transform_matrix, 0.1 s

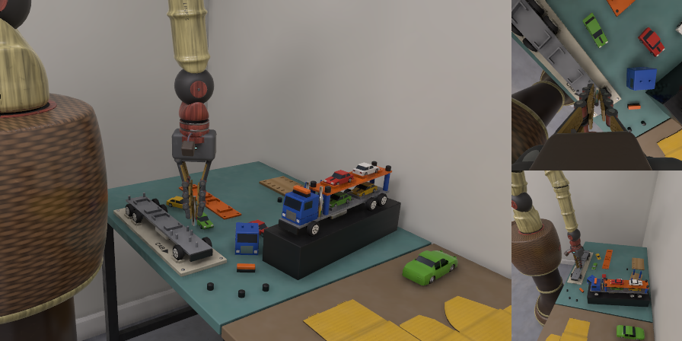R 368 -148 107, 1 0 -100, 66 -75 1, 10. Base. Camera -354 -944 573, 72 62 -33, 66 -75 4
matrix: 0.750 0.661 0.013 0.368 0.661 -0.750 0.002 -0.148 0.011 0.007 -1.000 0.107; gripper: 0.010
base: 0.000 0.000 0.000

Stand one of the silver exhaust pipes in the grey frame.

matrix: 0.750 0.661 0.010 0.361 0.661 -0.750 0.002 -0.147 0.009 0.005 -1.000 0.102; gripper: 0.000
